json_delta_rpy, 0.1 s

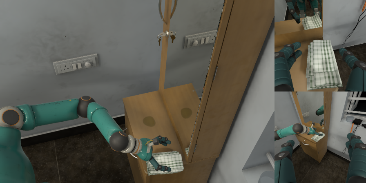R 425 -228 977, 78 53 -34, 56 -83 0, 126, tips 0 -75 146, 12 74 147, -12 74 147. L 706 -4 734, 78 -15 -61, -25 -97 -7, 95, tips 0 57 146, 12 -55 147, -12 -55 147. Camera 427 -601 2019, 15 58 -80, 97 -26 0

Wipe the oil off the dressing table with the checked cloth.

{"left": {"position": {"x": 4.6, "y": 1.2, "z": -11.7}, "rotation": {"roll": 0.1, "pitch": 0.1, "yaw": 0.3}, "grip": 0.76}}
